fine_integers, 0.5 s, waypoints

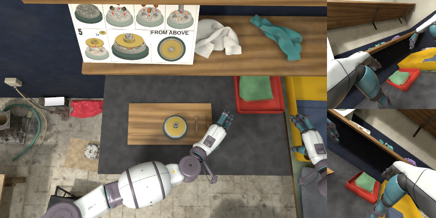R 714 -138 227, 43 11 -89, 87 22 45, 119, tips 21 -14 151, 30 128 154, 6 130 155. L 677 172 226, 53 -31 -79, -75 25 -61, 119, tips 22 14 152, 30 -127 154, 6 -130 155. Base. Camera 458 383 1209, 25 5 -97, 19 -98 0
71391,-13784,22716,17288,22166,5228,11900,2127,-1404,15144,3013,12774,15424,561,13031,15477,67736,17221,22611,-15477,22557,-8504,11900,2166,1395,15174,3025,-12739,15436,551,-13022,15470,0,0,0

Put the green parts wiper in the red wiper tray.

66574,-14502,23060,17235,22483,5052,11900,2128,-1431,15238,3012,12957,15414,568,13053,15475,61697,17458,23233,-15767,22129,-6994,11900,2192,1399,15216,3030,-12933,15366,554,-13044,15467,11,2,2
